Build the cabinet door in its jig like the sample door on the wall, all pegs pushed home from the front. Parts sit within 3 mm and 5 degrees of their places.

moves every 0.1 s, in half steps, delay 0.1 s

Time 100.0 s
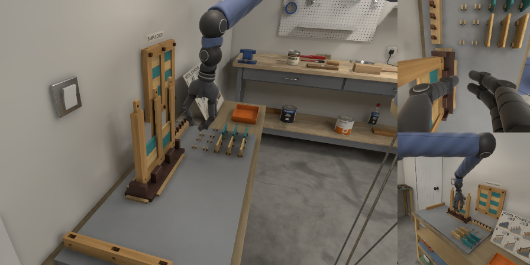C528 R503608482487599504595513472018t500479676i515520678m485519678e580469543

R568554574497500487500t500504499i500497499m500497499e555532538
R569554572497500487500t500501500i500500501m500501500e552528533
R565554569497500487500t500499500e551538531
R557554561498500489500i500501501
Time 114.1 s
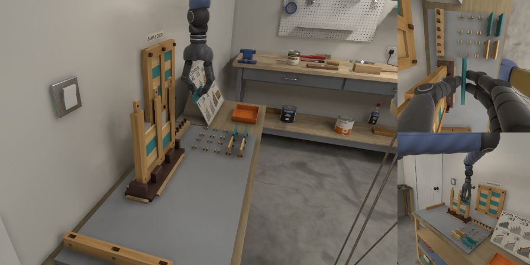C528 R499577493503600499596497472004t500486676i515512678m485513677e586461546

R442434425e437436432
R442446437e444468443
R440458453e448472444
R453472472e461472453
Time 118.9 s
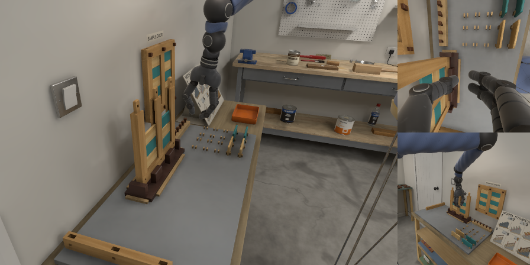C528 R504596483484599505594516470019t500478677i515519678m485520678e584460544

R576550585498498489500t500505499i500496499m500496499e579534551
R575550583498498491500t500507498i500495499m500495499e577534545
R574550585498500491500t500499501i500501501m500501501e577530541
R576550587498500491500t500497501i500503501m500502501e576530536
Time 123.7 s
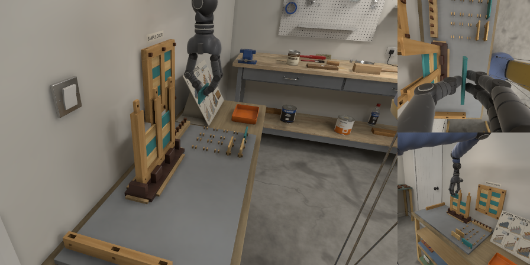C528 R503566464503600499596497471003t500486676i515512678m485512678e578447536

R406480423500500500500
R405484425e420502416
R408488434e433476410
R415488449e446472417
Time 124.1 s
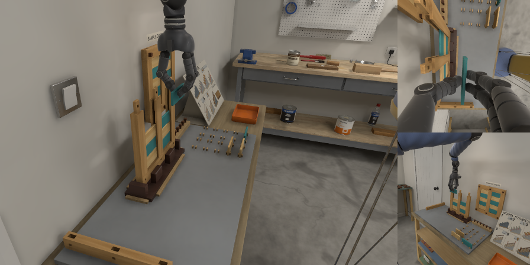C528 R484563450504600499596496471003t500486676i515512678m485512678e559445517

R437486470e464488446
R464490488e481502474
R484494499
hold
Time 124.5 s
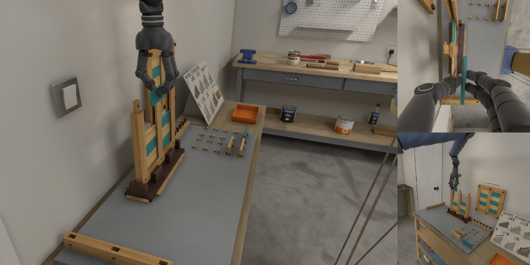C528 R470561443504600499596496471003t500486676i515512678m485512678e551440504

R500496498500500502500
hold
R501498496
R490500498
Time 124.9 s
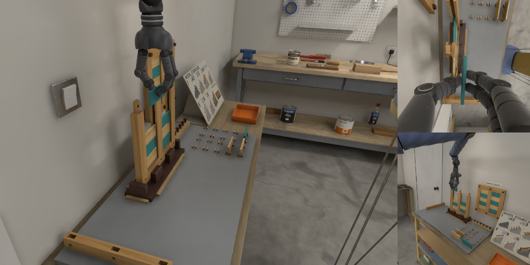C528 R469561443503600499596497471003t500486676i515512678m485512678e551440504

R477500503
R465502509
R457508509502500500500
R468518506
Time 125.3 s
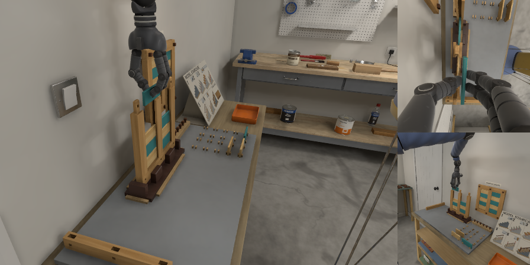C528 R463562445504600499596496471003t500486676i515512678m485512678e549441502

R485526501
R500536500
R502544498500500500500
R502556498e483538492
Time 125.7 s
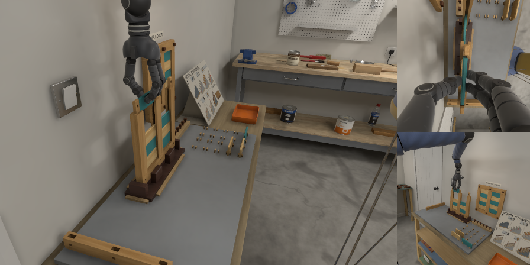C528 R460569446504600500596496471003t500486676i515512678m485512678e546446499

R503566496e483540492
R501566496
R503564496t500506498i500495498m500495499
R503544496t500502499i500498499m500498499
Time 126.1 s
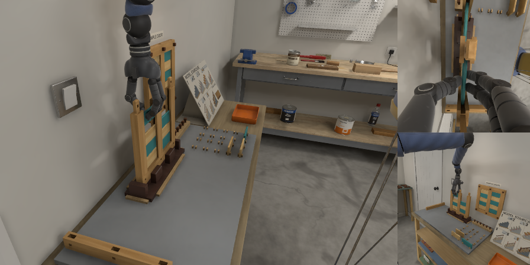C528 R459583446504600499596496471003t500486676i515512678m485512678e543453498

R505524497t500499500i500501500m500501500
R502506498t500498500i500502500m500502500
Rt500497500i500503500m500503500
Rt500496500i500504500m500504500
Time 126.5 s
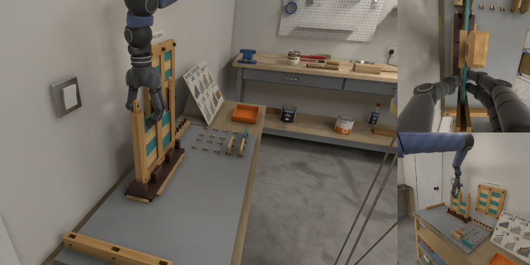C528 R460588446504600499596496471007t500484676i515514678m485514678e542458498

Rt500495500i500506500m500505500
hold
Rm500503500
R503494496
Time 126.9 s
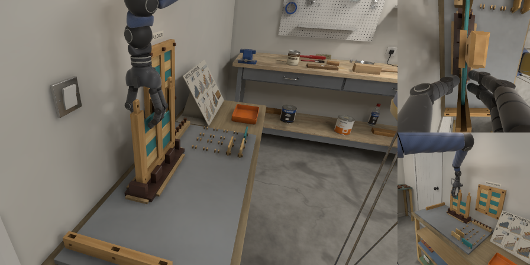C528 R460589446504600499596496471017t500479676i515520678m485519678e542458498

R503486496
R503474496
R505456497
R513446495
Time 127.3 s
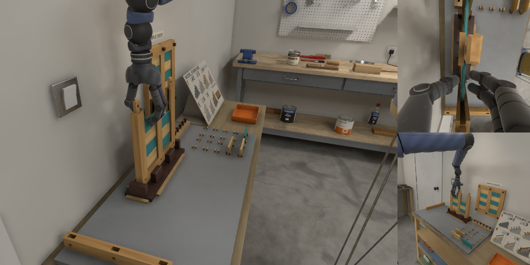C528 R460585445504600499596496471019t500479676i515520678m485520678e542457499

R535450487
R559464482e522476523
R583482476e526484532
R596502481t500501500i500499500m500499500e528498541
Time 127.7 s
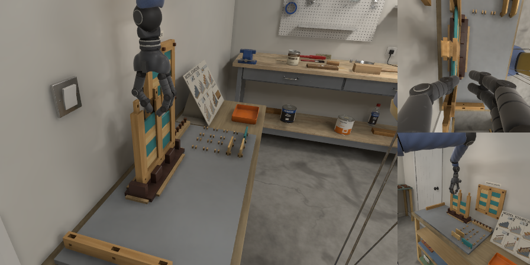C528 R469576443503600500596497471019t500479676i515520678m485520678e547450503

R593522503
R588540531
R580554556
R573558572
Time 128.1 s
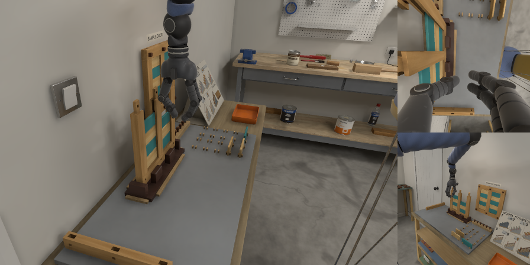C528 R489583446503600500596497471017t500480676i515519678m485519678e555451514

R572560578e553532568
R572560576
R570558576
R570560578
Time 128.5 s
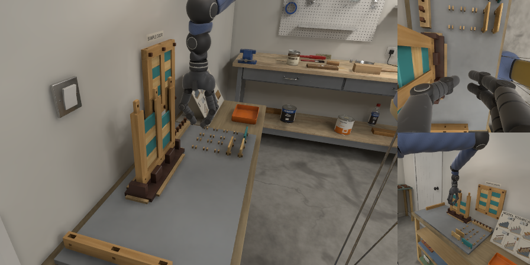C528 R504596463504600499596496471017t500480676i515519678m485519678e566458529

R570560578e563538560
R572560578e566532557
R572558576e572534558
R570558576e573536554
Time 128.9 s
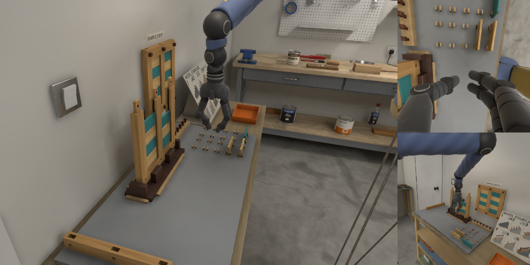C528 R519610481504600499596496471017t500480676i515519678m485519678e580465542

R568558575
R564556573500500502500e589564555
R560556564e597594555
R552556554
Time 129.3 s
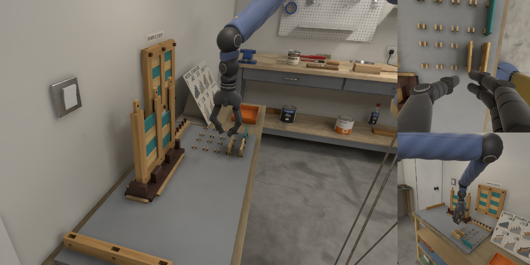C528 R533623498503600499596496471017t500480676i515519678m485519678e597475554

R532542533
R511524515
R504510501
R503502496
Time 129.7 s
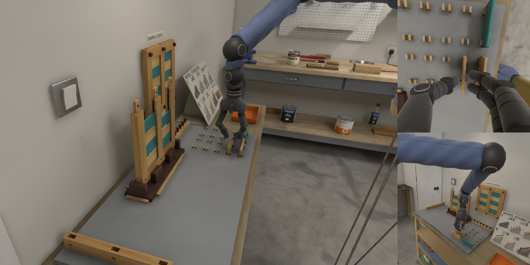C528 R539632504503600499596497471017t500480676i515519678m485519678e607485559

hold
Re515532505
Re517532506
hold
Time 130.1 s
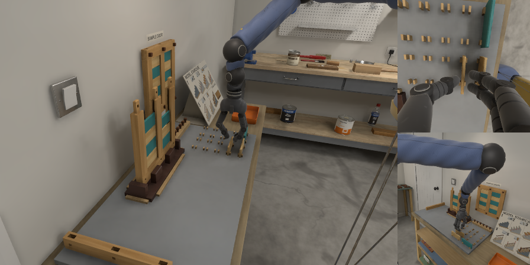C528 R539632504503600499596497471017t500480676i515519678m485519678e608486559

hold
hold
R499504496
R500514498
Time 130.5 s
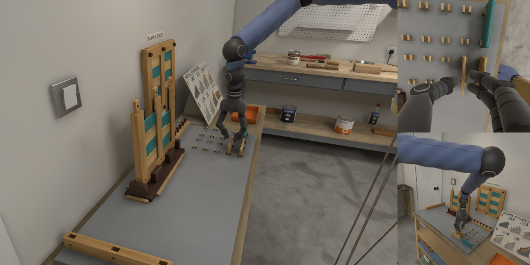C528 R539632504503600499596497471017t500480676i515519678m485519678e610489560

R500526498
R500532498t500504500i500496500m500496500
R502530498i500495500m500495500
R503522496t500504500i500495500m500495500
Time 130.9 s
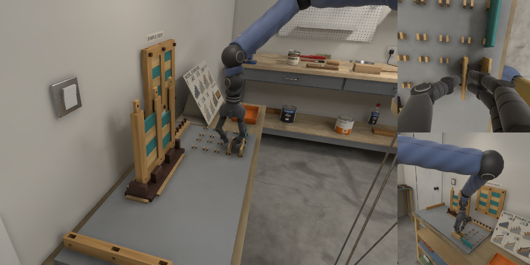C528 R539639504503600499596496471013t500482676i515518678m485517678e608492559

R501508496t500504500i500495500m500495500
Rt500504500i500495500m500495500
Rt500502500i500494500m500495500
Ri500498499m500498499
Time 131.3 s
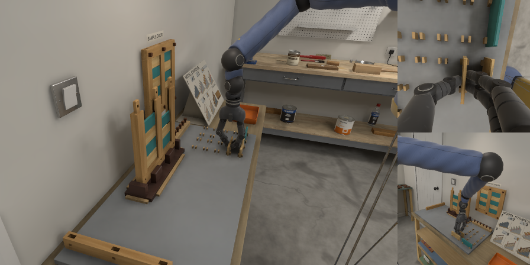C528 R539641504503600499596497471005t500485677i515513679m485513679e608494559

R500496498t500505498i500497498m500497498
R500486498t500508496i500496497m500495497
R500472498t500508496i500495497
R497450495t500508497i500494498m500494498
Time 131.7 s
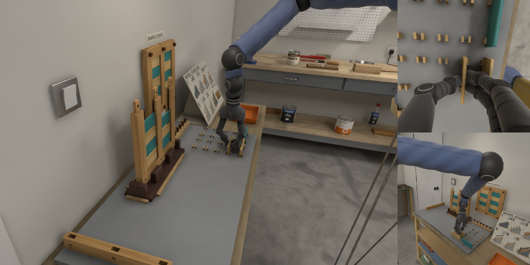C528 R539639504503600499596497471004t500486676i515512678m485512678e608494559

R491432492e502464502
R477420485
R461414473
R446414466
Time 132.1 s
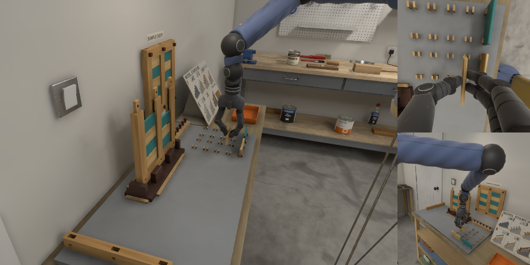C528 R536627503502600499596497471004t500486676i515512678m485512678e608487559

R436416462
R433414459e445458472
R433414459e445456470
R435414460e447458469
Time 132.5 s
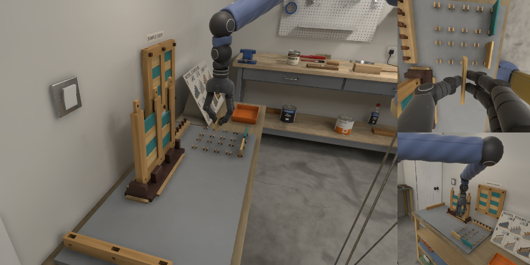C528 R521607495503600499596497471004t500486676i515512678m485512678e599478555

R435416460
R433414459e450456465
R435414460e444430454
R433412459e444426447
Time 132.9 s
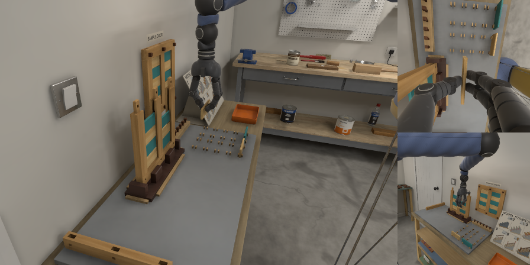C528 R507589486503600499596497471004t500486676i515512678m485512678e588468548

R433412457e451438451
R435416460e452432445
R434420464e453432441
R435430468
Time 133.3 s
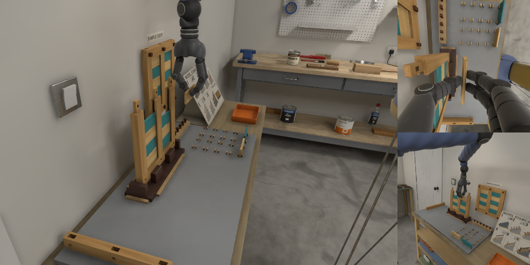C528 R494573479503600499596497471004t500486676i515512678m485512678e576451536

R440446475
R452466484
R469484492
R487494495
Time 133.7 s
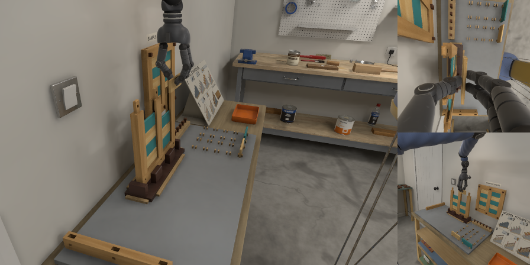C528 R480561474504600499596496471004t500486676i515512678m485512678e568444527

hold
hold
hold
hold
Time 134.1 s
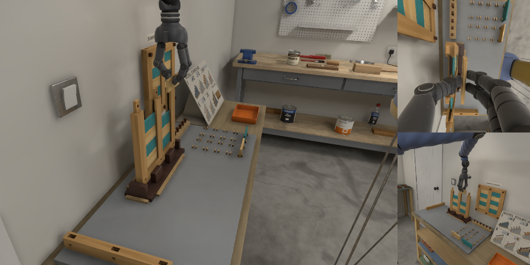C528 R479561474503600499596497471004t500486676i515512678m485512678e567444525

R490498500
R474500505
R461504508
R457508509500500498500
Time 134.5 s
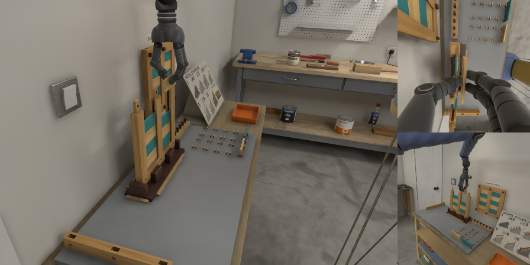C528 R475561475503600499596496471004t500486676i515512678m485512678e566444524

R472516506
R488528500
R500536498500500502500e488524498
R502544498e490528500
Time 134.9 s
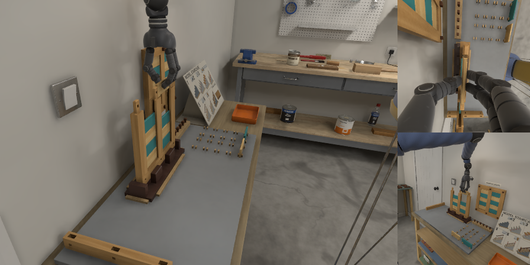C528 R469566476505600498596495471004t500486676i515512678m485512678e561448520

R502556498e488536500
R503568496
R501566496
R503560496t500505498i500495498m500495498
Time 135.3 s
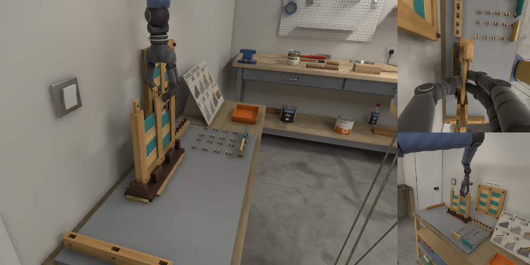C528 R469580477504600498596495471004t500486676i515512678m485512678e559454520

R502540498t500502499i500498499m500498499
R502522498t500499500i500501500m500501500
R503506496t500498500i500502500m500502500
Rt500497500i500503500m500503500
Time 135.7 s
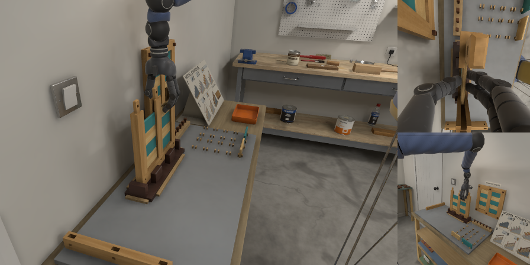C528 R469588477504600498596496471006t500485677i515513678m485513678e557460521

Rt500496500i500505500m500505500
Rt500495500i500506500m500506500
hold
hold
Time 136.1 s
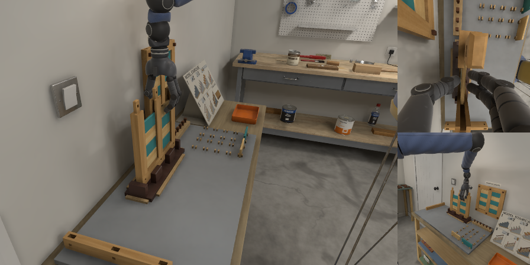C528 R469588477504600498596496471016t500480677i515518678m485518678e557460521

R502486498
R503472496
R505456495
R512446492
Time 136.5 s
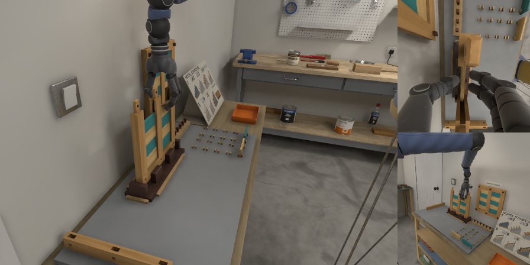C528 R469585477504600498596496471019t500479677i515520678m485520678e558459521

R533448487e520468512
R561462480
R585482477
R599504478t500501500i500499500m500499500
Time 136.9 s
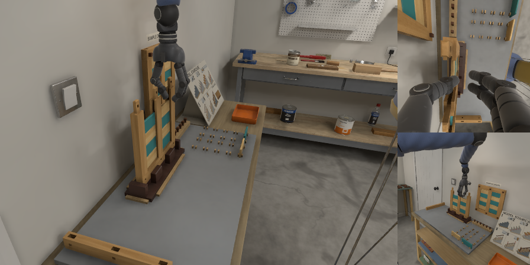C528 R479576474503600498596496471019t500479677i515520678m485520678e563452525

R600528492
R594546507e547526549
R589560525e549532549
R586566536e549538547
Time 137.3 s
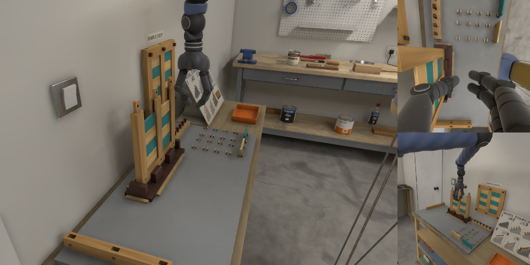C528 R497582473503600499596497471017t500480676i515519678m485519678e574455535

R586568540
R586568540
R584568540502500500500
R586570540
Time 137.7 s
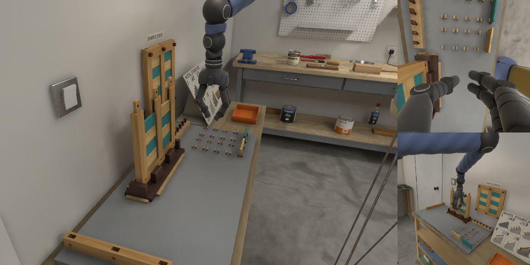C528 R518599483503600498596496471017t500480676i515519678m485519678e586463546

R584568540e563542542
R584568540e565538540
R583566542e569540539
R584568540e566540534
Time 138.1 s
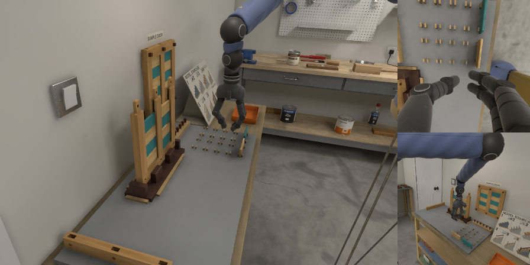C528 R536615493503600499596497471017t500480676i515519678m485519678e599472555

R574568536
R559560529
R538546516
R519528506e520532510
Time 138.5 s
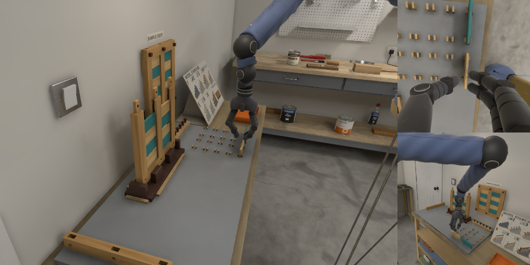C528 R550629500504600499596496471017t500480676i515519678m485519678e611480560

R506512499
hold
hold
R500496498
R500498498
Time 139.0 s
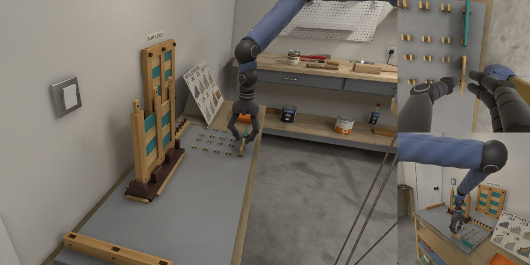C528 R551632501504600499596496471017t500480676i515519678m485519678e613484561

R500506498
R500514498500500502500
R500526498e517542506
R503532496t500504500i500495500m500495500e514550503
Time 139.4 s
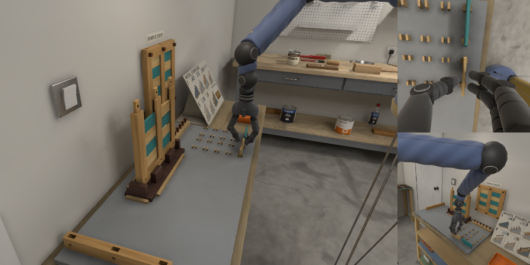C528 R551635501503600499596497471017t500480676i515519678m485519678e613485561

R505530497t500505500e504530501
R500520498t500505500i500494500m500494500
R498510498t500505500i500494500m500494500
Rt500505500i500494500m500494500
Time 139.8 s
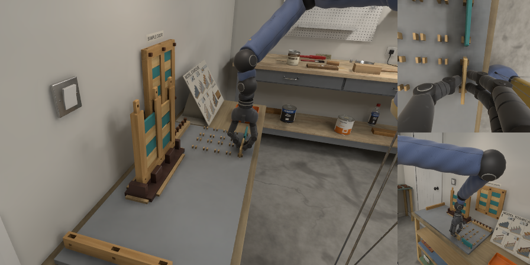C528 R551641501503600499596497471007t500485677i515514678m485514678e614492561

Rt500501499i500499499m500499499
Rt500503498i500497498m500497498
R503496496t500506497i500495497m500495497
R502484498t500508497i500494498m500494498
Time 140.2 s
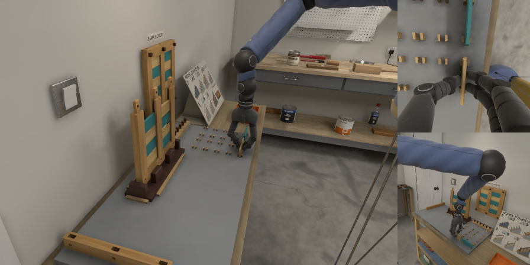C528 R551641501503600499596497471005t500485676i515513678m485513678e614492561

R500468498m500494498
R495446493i500494498
R487430485
R465422470e473464490
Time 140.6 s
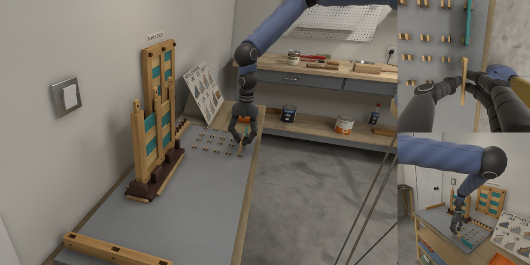C528 R551633500502600499596497471004t500486676i515512678m485512678e615490562

R444422456
R428424442
R423428437
R420424434e419462459
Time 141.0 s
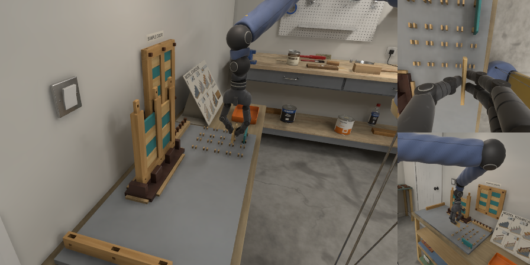C528 R538617490502600499596497471004t500486676i515512678m485512678e606482558

R422426435e421456457
R419424436
R421426437
R420426434
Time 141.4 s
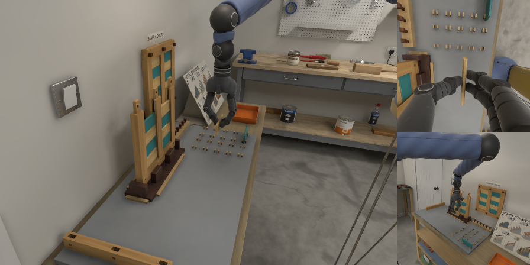C528 R520601477503600499596497471004t500486676i515512678m485512678e589473549

R422428435
R419426436e433460441
R419426436
R423428437
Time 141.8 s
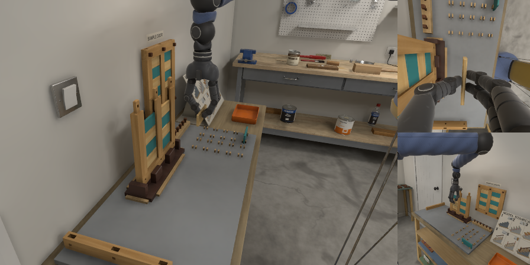C528 R502585464503600499596497471004t500486676i515512678m485512678e573464537

R425430437e443446431
R423428437e441430418
R421426437e445428413
R424436445e452432414
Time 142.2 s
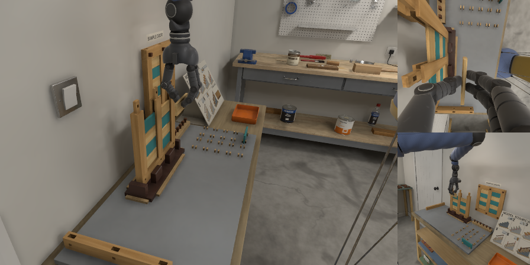C528 R485570450503600499596497471004t500486676i515512678m485512678e560452522

R427448458e460454426
R442464476
R464482488
R482492496
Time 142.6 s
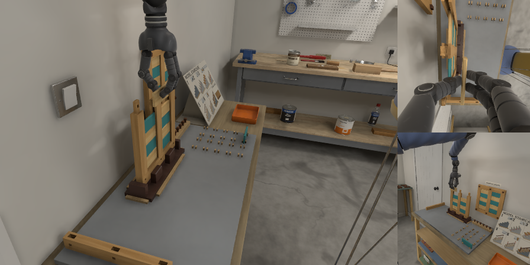C528 R471561443503600499596496471004t500486676i515512678m485512678e552441506

hold
hold
hold
hold
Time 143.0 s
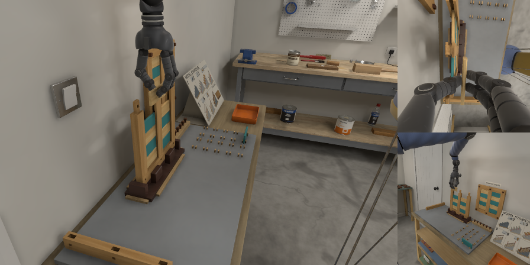C528 R469561443503600499596497471004t500486676i515512678m485512678e551441505

hold
R490498500
R476500505
R463504509502500500500
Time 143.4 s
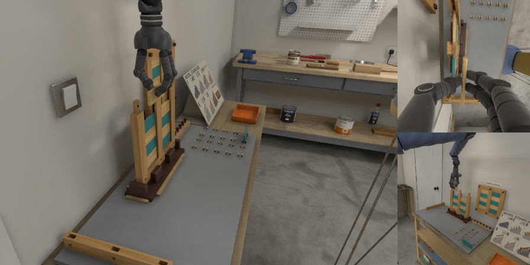C528 R468561443503600499596497471004t500486676i515512678m485512678e551441504

R459510510
R470518506
R487526501
R498534498
